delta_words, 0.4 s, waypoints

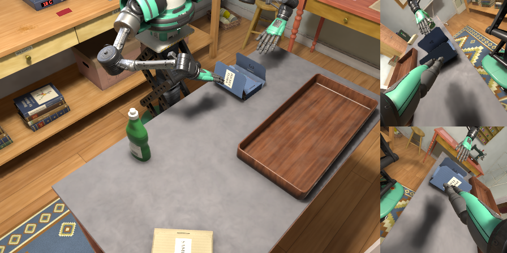R 46 911 1042, 0 100 1, 79 0 61, 30, tips 56 104 74, 27 144 97, 4 154 102, -18 145 98, -40 122 85. L 398 911 1381, 0 100 0, 64 0 77, 30, tips 55 -104 75, 27 -143 97, 4 -154 102, -17 -145 97, -40 -123 85. Base. Camera 1967, 0 74 67, 100 0 0

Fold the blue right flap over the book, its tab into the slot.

R right 23 down 41 away 23 tipaway 0 close 1t500500500i500500500m500499501r500501500l500500500 L left 29 down 45 near 30 close 1t501500500i500500500m500500500r499500500l500500500 B500500500
